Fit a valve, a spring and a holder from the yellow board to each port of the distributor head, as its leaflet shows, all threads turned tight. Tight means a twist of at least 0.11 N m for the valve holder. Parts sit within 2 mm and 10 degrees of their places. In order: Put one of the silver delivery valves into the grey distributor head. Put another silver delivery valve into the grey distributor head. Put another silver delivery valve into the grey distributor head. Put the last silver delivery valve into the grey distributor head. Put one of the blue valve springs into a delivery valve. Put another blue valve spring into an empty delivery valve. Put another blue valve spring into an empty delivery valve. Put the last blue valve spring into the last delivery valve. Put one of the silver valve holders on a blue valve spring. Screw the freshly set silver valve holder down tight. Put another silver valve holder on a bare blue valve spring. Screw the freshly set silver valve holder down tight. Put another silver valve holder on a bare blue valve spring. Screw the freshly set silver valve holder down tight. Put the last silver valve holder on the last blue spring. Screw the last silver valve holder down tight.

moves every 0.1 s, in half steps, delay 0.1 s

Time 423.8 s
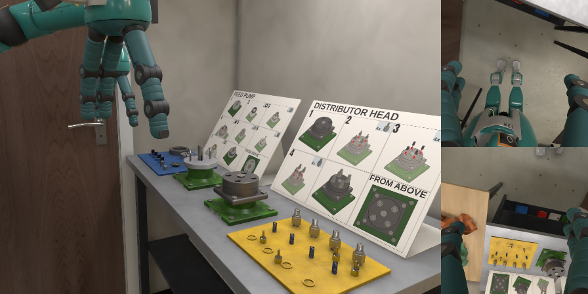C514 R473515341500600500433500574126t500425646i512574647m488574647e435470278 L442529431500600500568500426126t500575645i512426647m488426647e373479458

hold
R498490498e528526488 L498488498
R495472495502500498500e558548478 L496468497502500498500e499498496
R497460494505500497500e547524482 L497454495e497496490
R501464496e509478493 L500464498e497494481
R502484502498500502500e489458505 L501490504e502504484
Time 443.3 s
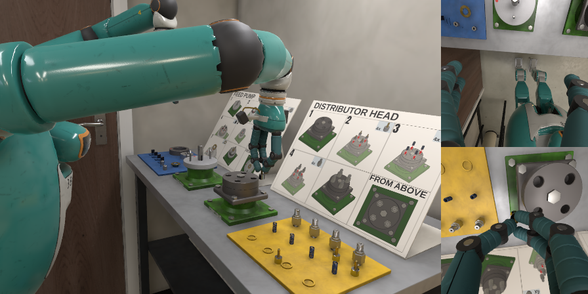C514 R527557435495600503457495590000t500494645i512508647m488505646e502498364 L461521484500600501548501412126t500575645i512426647m488426647e399483519

R465506570503508503500e482506559
R476512548503504503500e487510538
R489510522
R497506505
hold
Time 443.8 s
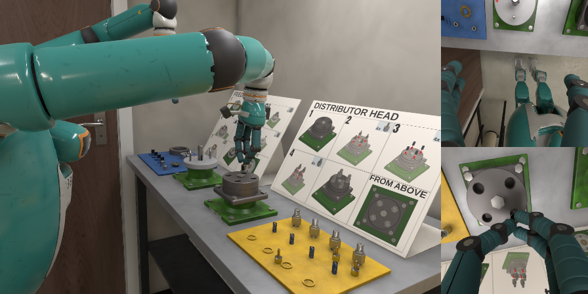C514 R519558451492600505463492593000t500494645i512508647m488505646e497499378 L461522484500600501548501412126t500575645i512426647m488426647e399483519

R500500500
hold
R502506500
R504512501501500502500
R504514501
R502510500
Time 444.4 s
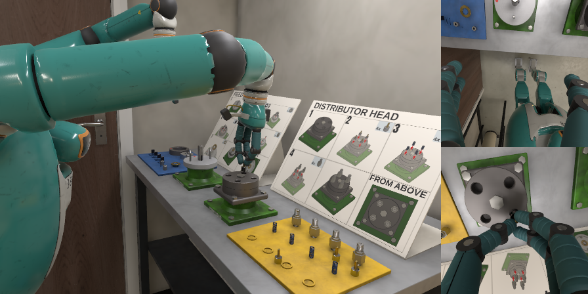C514 R519559451492599506463491593000t500494645i512508647m488505646e498500378 L461521484500600501548501412126t500575645i512426647m488426647e399483519

R500510500
R500512500
R500516500
R500516500
hold
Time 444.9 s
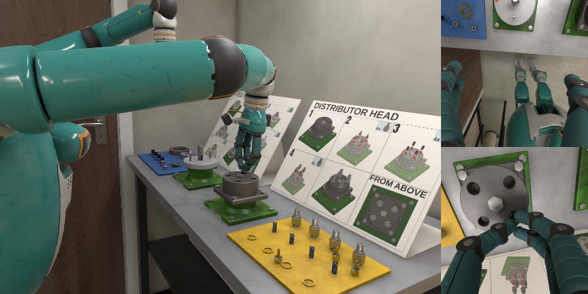C514 R520562451491599506463491593000t500494645i512508647m488505646e498502378 L461521484500600501548501412126t500575645i512426647m488426647e399483519

hold
hold
Rt500501500i500498499
Rt500499500i500499500m500499500
Rt500499500i500502500m500502500
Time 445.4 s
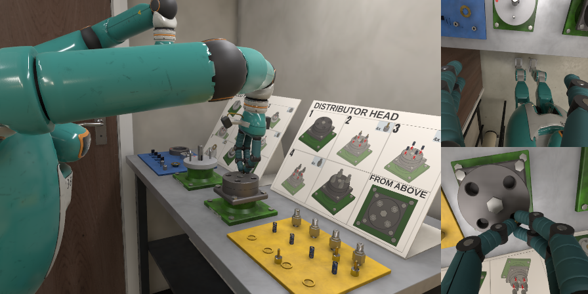C514 R519564451492599506463491592000t500494646i512508647m488505646e498502378 L461521484500600501548501412126t500575645i512426647m488426647e399483519

Rt500497500i500503500m500503500
Rt500496500i500504500m500505500
Rt500493500i500506500m500507501
Ri500504500
Rt500496500
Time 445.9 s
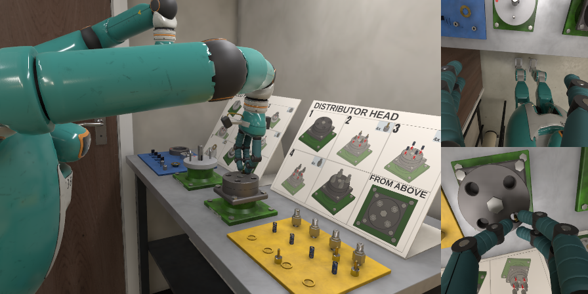C514 R519564451492599506463491593007t500488646i512513647m488510646e498502378 L461522484500600501548501412126t500575645i512426647m488426647e399483519

Rt500498500m500502500
hold
R503492488m500501500
R505476468
R510472439
R515484411499500498500e523478411
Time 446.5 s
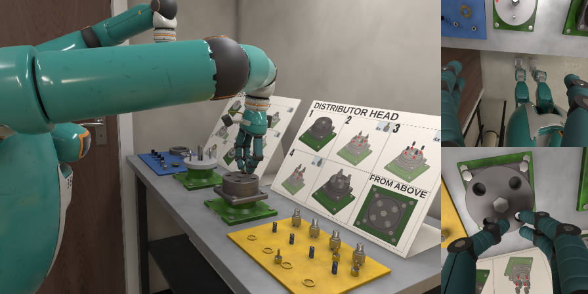C514 R520561448492599506463491593012t500485646i512514647m488513646e499501375 L461522484500600500548501412126t500575645i512426647m488426647e399483519

R519502393497500497500e520484398
R520510390497500497500e514490396
R520514390497500495500e507496399
R517520391495500495500e500498403
R517522393e495498408
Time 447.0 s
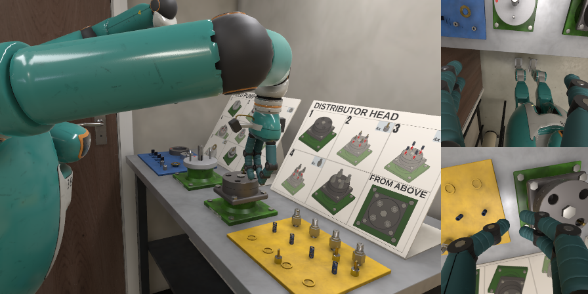C514 R524561421495600505463494593012t500485646i512514647m488513646e503497348 L461522484500600500548501412126t500575645i512426647m488426647e399484519

R517524391495500497500
R519522393495500495500
R519522393497502495500
R514526407497500497500
R510532430497500497500
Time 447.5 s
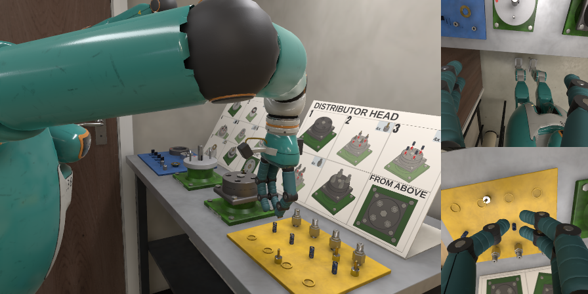C514 R529567392499600501463498593012t500485646i512514647m488513646e500497324 L461521484500600500548501412126t500575645i512426647m488426647e399484519

R507528461
R504514484
hold
R500500500
hold
R500510500
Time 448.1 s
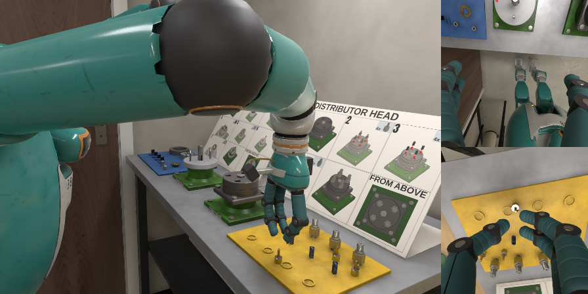C514 R530572382500600500463500593012t500485646i512514647m488513646e498499316 L461522484500600500548501412126t500575645i512426647m488426647e399484519

R500526502
R499536504e504508507
R500538502
R500526502
R498514500
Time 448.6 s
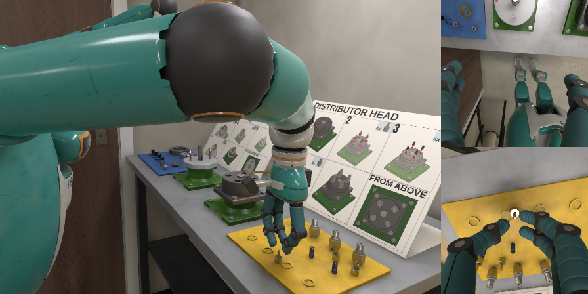C514 R530579382500600500463500593012t500485646i512514647m488513646e498501318 L461522484500600501548501412126t500575645i512426647m488426647e399484519

R500502500
hold
Rt500505500i500495500m500496500
Ri500494500m500495500
Rt500505500i500494500
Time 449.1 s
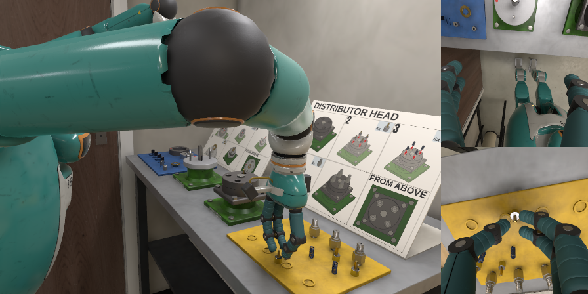C514 R530581382500600500463500593009t500487646i512513647m488512647e499502318 L461521484500600501548501412126t500575645i512426647m488426647e399484519

Rt500505500i500494499m500495500
Rt500505500i500494499m500495500
Rt500501500i500498500m500499500
R500498500t500503498i500497499m500499499
R500494500i500497498
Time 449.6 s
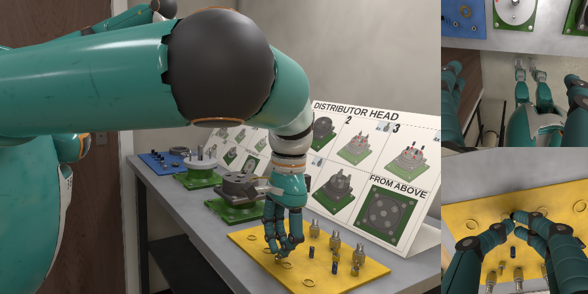C514 R530580382500600500463500593000t500492646i512508647m488506647e499502318 L461522484500600501548501412126t500575645i512426647m488426647e399484519

R500490500t500505498i500495498m500498499
R500486500t500504499
R500486500
hold
hold
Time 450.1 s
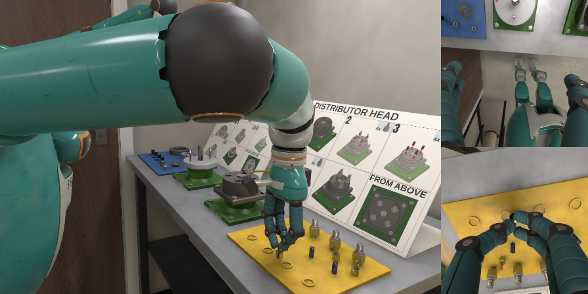C514 R530578382500600500463500593000t500493645i512507647m488505646e498501317 L461521484500600501548501412126t500575645i512426647m488426647e399484519

hold
R498474508
R497448522
R494440550
R492450578501500502500
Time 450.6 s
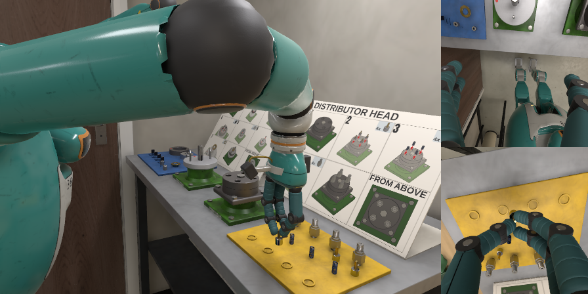C514 R530571385500600500463500593000t500493645i512507647m488505646e498499318 L461521484500600501548501412126t500575645i512426647m488426647e399484519

R490460594503500505500e519488576
R492464597
R491466599503500503500
R489470598503500503500
R489474600503500503500
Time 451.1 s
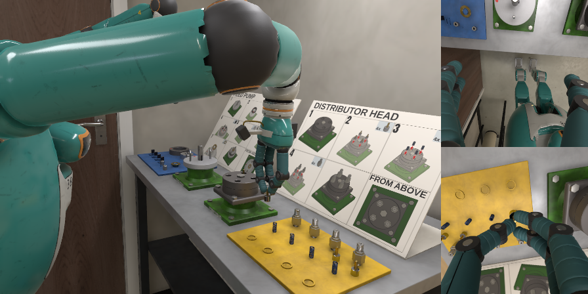C514 R528560411497600502463497593000t500493645i512507647m488505646e503496338 L461522484500600501548501412126t500575645i512426647m488426647e399484519

R489482600503500505500e497498592
R491490601503500503500e493500593
R490496594503500503500e489506590
R491508572503500503500
R497512549
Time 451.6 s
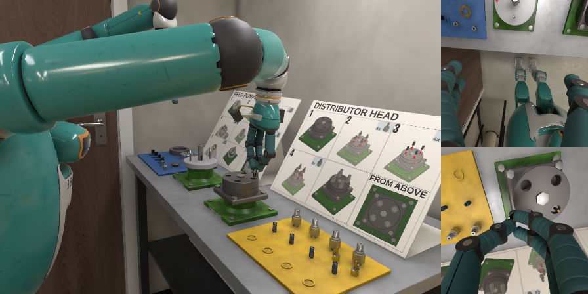C514 R525557437494600505464493593000t500493645i512507647m488505646e502497363 L461522484500600501548501412126t500575645i512426647m488426647e399484519

R498512524
hold
hold
hold
R502504499502500500500
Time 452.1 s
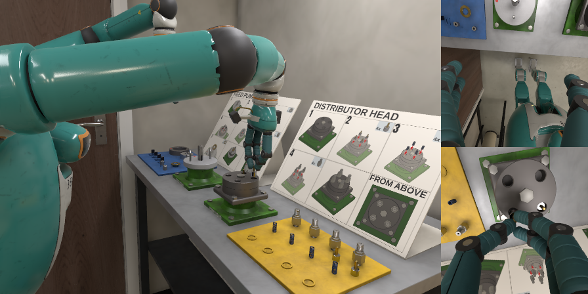C514 R525559441494600506464493593000t500493645i512507647m488505646e501499369 L461521484500600501548501412126t500575645i512426647m488426647e399484519

R502506499503500503500
R500508500
R500508500
R500510500
R500512500
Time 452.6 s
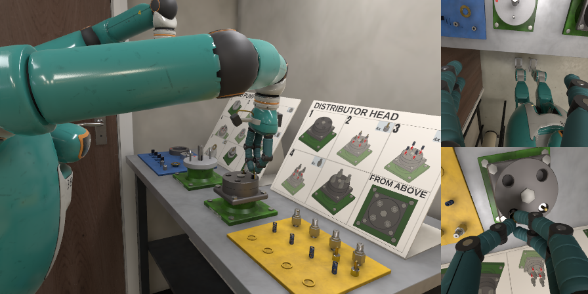C514 R525561441493599507464491593000t500493645i512507647m488505646e501500368 L461522484500600500548501412126t500575645i512426647m488426647e399484519

R500516500
R500516500
R500510500
hold
hold
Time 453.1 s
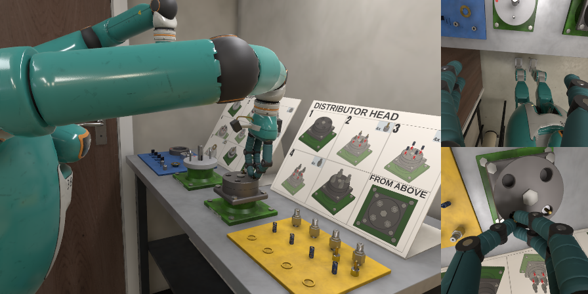C514 R525564441493599507464491593000t500493645i512507647m488505646e501502368 L461522484500600500548501412126t500575645i512426647m488426647e399484519

Rt500501499
R500500500t500501500i500499500
Rt500499500i500501500m500501500
Rt500498500i500503500m500503500
Rt500497500i500504500m500504500
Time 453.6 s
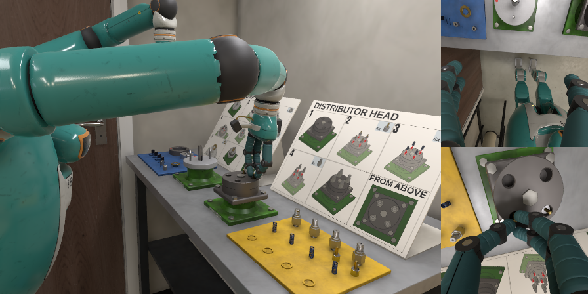C514 R525564441493599507464491593000t500492646i512508648m488505646e501502368 L461522484500600501548501412126t500575645i512426647m488426647e399484519

Rt500496500i500504500m500505500
Rt500494500i500505500m500506501
Ri500503499m500505501
hold
hold
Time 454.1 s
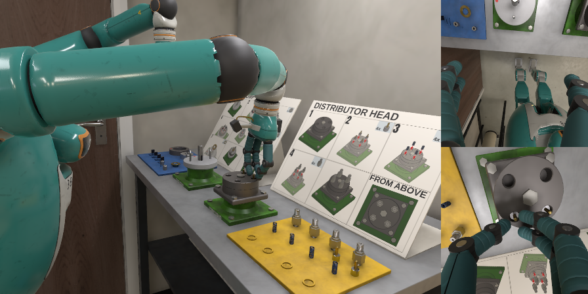C514 R525564441493599507464491593010t500486646i512514647m488512646e501502368 L461522484500600501548501412126t500575645i512426647m488426647e399484519

R500498498m500501500
R508482483m500501500
R520468466500498500500
R535476440500490500500
R545496420500478498500e508494440
R552508410499462498500e508498438
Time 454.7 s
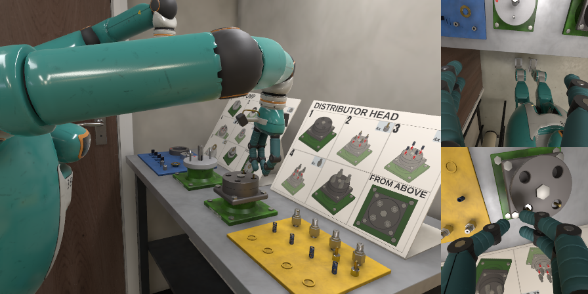C514 R529559434493599507461491592012t500485646i512514646m488514646e502500362 L461521484500600500548501412126t500575645i512426647m488426647e399484519

R552508410497450495500e505502444
R550518409497444495500e506510448
R552512411499440494500
R552520410497440493500
R552520411497442493500
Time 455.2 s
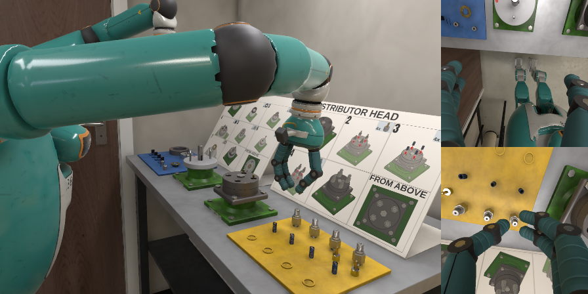C514 R542562410494600503425493565012t500485646i512514646m488514646e504501347 L461521484500600500548501412126t500575645i512426647m488426647e399483519

R552518411499442494500
R550520411499440494500e495506452
R550520411501440494500e494504454
R546520416501444494500e493508459
R538526433501462494500
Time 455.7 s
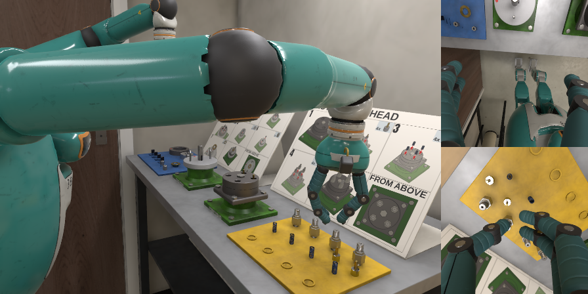C514 R555567385498600500401498517012t500485646i512514646m488514646e503504334 L461521484500600500548501412126t500575645i512426647m488426647e399484519

R527528457501478496500
R511524478
R503508495
hold
hold
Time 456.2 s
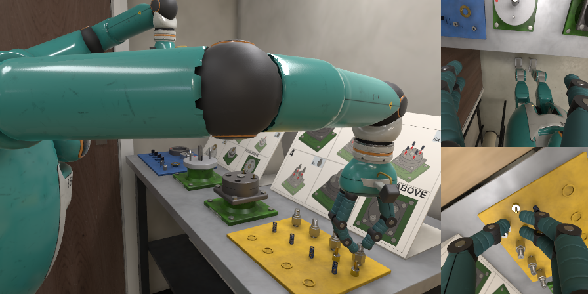C514 R561573374500600500400500497012t500485646i512514646m488514646e502507329 L461522484500600500548501412126t500575645i512426647m488426647e399483519

R498516500
R496534499
R499540498
R500532500
R500520500
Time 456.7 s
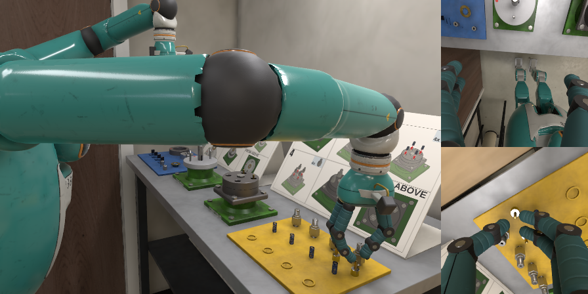C514 R561578374500600500400500497012t500485646i512514646m488514646e503509329 L461522484500600500548501412126t500575645i512426647m488426647e399483519

hold
hold
Rt500504500i500496500m500496500
Rt500505500i500495500
Rt500505500m500496500
Rt500505500i500495500m500495500
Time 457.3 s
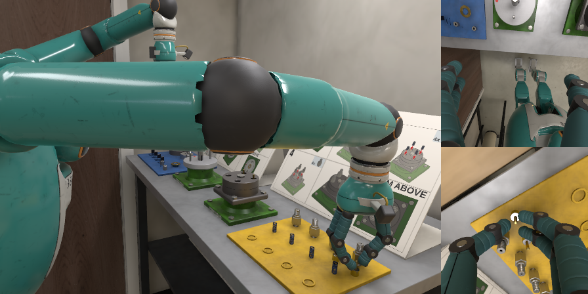C514 R561581374500600500400500497007t500488646i512512647m488511646e503510329 L461521484500600501548501412126t500575645i512426647m488426647e399483519

Rt500505500i500495500
Ri500495500m500495500
Rt500501499i500499499m500500499
Rt500502498i500498498m500499499
hold
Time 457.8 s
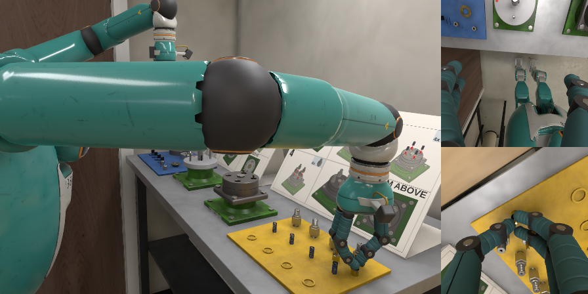C514 R561581374500600500400500497000t500493646i512507647m488506646e503510329 L461522484500600501548501412126t500575645i512426647m488426647e399483519

R500498500t500504499i500497499m500498500
hold
R500494500i500497500
R500490500
R500486500
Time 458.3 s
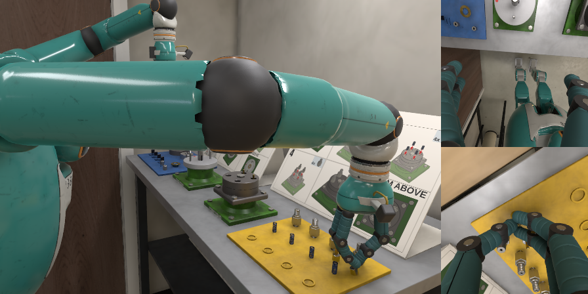C514 R561580374500600500400500497000t500495645i512505646m488506646e503510329 L461522484500600501548501412126t500575645i512426647m488426647e399483519

R500488500
R500492500
Rt500502499
hold
hold
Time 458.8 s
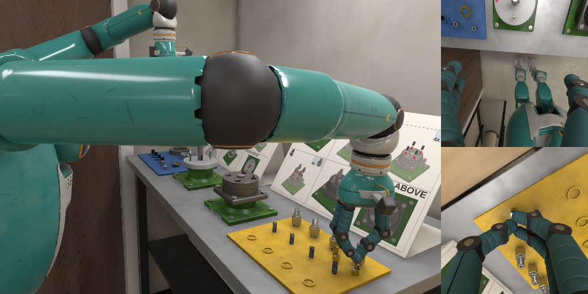C514 R561578374500600500400500497000t500495645i512505646m488506646e503509329 L461522484500600501548501412126t500575645i512426647m488426647e399483519

Rt500501500i500500499
Rt500496500i500503500m500503500
Rt500491500i500508500m500507500
Rt500490501i500508501m500508501
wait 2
Ri500502500
Rm500501500
hold
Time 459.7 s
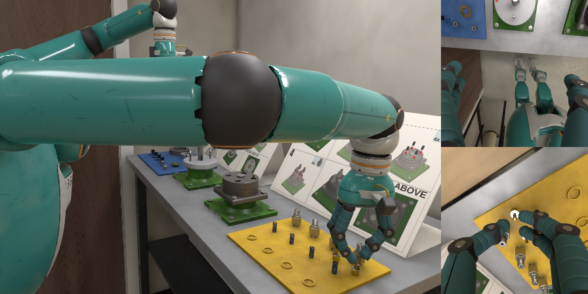C514 R561578374500600500400500497012t500485646i512514647m488514647e503509329 L461522484500600501548501412126t500575645i512426647m488426647e399483519

hold
R500480500
R500464500
R500472500
hold
R500500500
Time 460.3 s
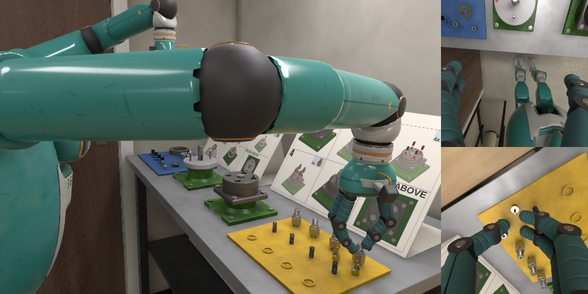C514 R561573374500600500400500497012t500485646i512514647m488514647e502507328 L461521484500600501548501412126t500575645i512426647m488426647e399483519

hold
R500502500
R500516502
R501532502
R501538502e503510505
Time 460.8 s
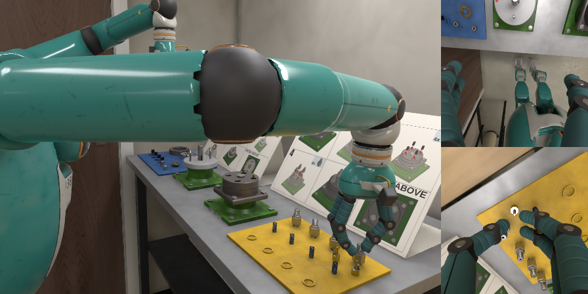C514 R561575374500600500400500497012t500485646i512514647m488514647e502508329 L461521484500600501548501412126t500575645i512426647m488426647e399483519

R500534500
R500520500
hold
hold
Rt500505500i500496500m500495500
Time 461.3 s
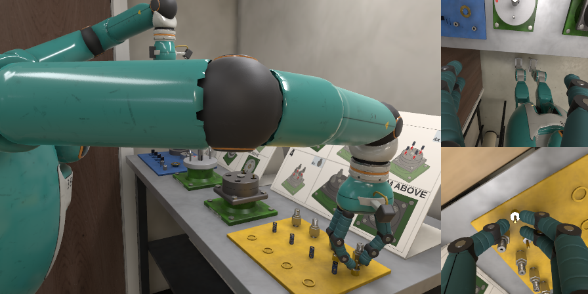C514 R561581375500600500400500497012t500485646i512514647m488514647e503510329 L461521484500600501548501412126t500575645i512426647m488426647e399483519

Rt500506500i500495500m500494500
Rt500506500i500495500
Rt500506500i500495500m500494500
Rt500505500i500495500m500495500
Ri500495500
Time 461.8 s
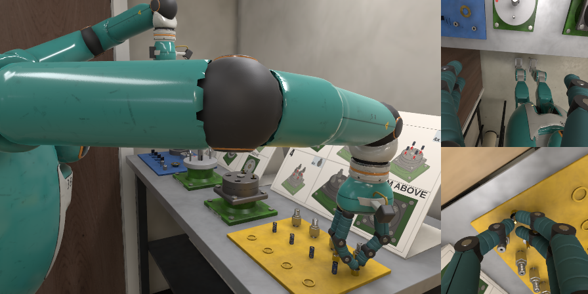C514 R561581375500600500400500497000t500492646i512509647m488507647e503510329 L461521484500600501548501412126t500575645i512426647m488426647e399484519

R500498500t500503498i500498499m500498499
R500494500i500498498m500499498
R500490500t500506498i500495498m500496499
R500486500m500497499
R500486500t500505499
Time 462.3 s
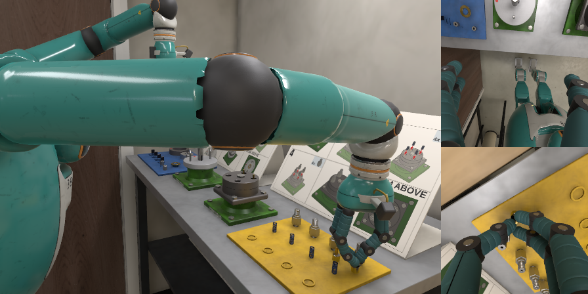C514 R561579375500600500400500497000t500494646i512508647m488504646e503509329 L461522484500600500548501412126t500575645i512426647m488426647e399484519

hold
hold
hold
R492472508
R483446521500502500500
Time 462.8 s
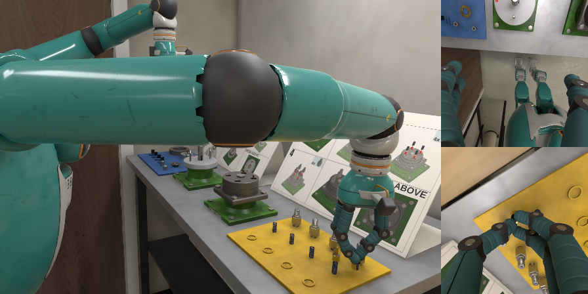C514 R561578375500600500400500497000t500495646i512508647m488504646e503509329 L461522484500600500548501412126t500575645i512426647m488426647e399484519

R465442545500510500500
R445458569500522502500
R434468581499542504500e502476527
R433472585499558506500e504476536
R433472583499566506500e503480540
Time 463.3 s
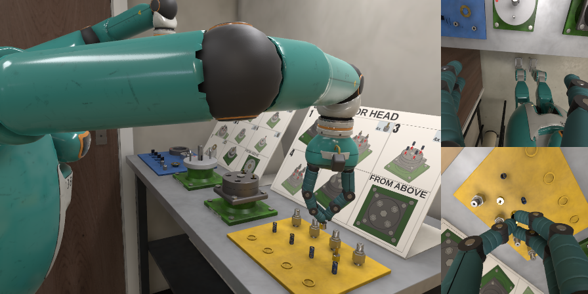C514 R549565391499600500402499520000t500495646i512508647m488504646e503502332 L461521484500600501548501412126t500575645i512426647m488426647e399483519

R433478583499568506500e504486542
R435470583501568504500e502482544
R433478583501568506500e501486548
R433478585503568505500e499486549
R433484585503568505500e498488551
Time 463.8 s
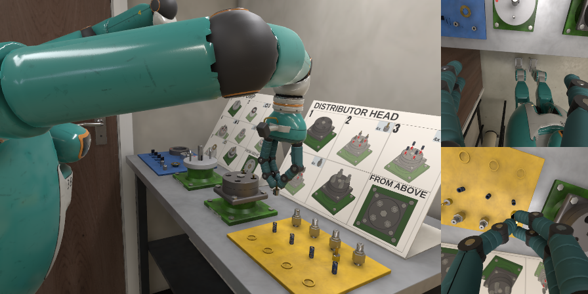C514 R531558413496600502432496573000t500495646i512508647m488504646e503498343 L461521484500600501548501412126t500575645i512426647m488426647e399484519

R433490583503568505500e496490552
R437498578501564504500e496492552
R448504562501546502500e496496544
R463516543501524502500e497504532
R482510523502510500500
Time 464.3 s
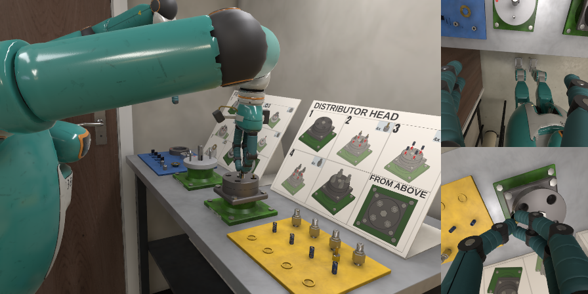C514 R515558433496600505477494597000t500495646i512508647m488504646e502495357 L461522484499600500548501412126t500575645i512426647m488426647e399484519

hold
hold
hold
R502504500501500502500
R502508500
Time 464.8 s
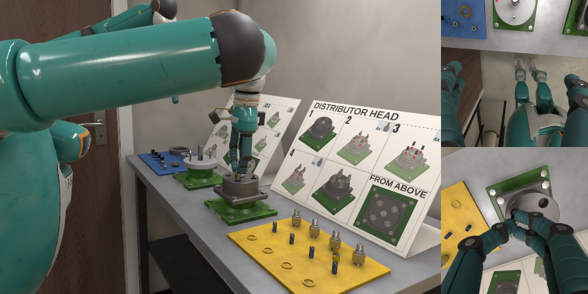C514 R514559435496600506480493598000t500495646i512508647m488504646e502495359 L461522484500600500548501412126t500575645i512426647m488426647e399483519

R502510500
R500508500
R500510500
R500512500
R500514500
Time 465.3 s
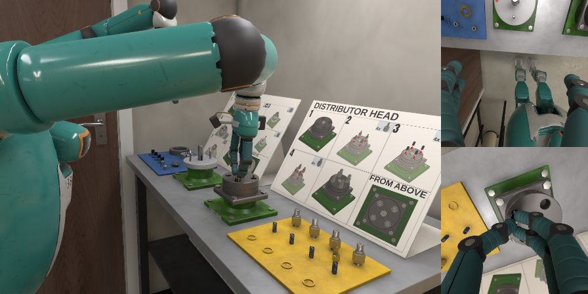C514 R514561435495600506480493598000t500495646i512508647m488504646e502497359 L461521484500600501548501412126t500575645i512426647m488426647e399483519

R500514500
R500510500
hold
hold
Rt500502499i500496498
